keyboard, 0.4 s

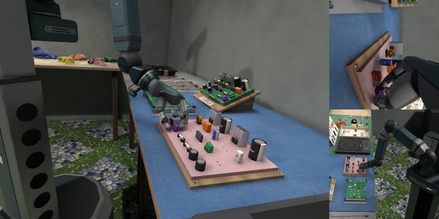R 45 214 489, 19 72 -67, 97 -3 24, 10, tips 15 29 125, 15 65 125, 7 44 74. Base. Camera 1044, 3 33 94, 100 -8 0

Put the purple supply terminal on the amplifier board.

> s1 x9 thumb -1 7 0 index 0 -6 1
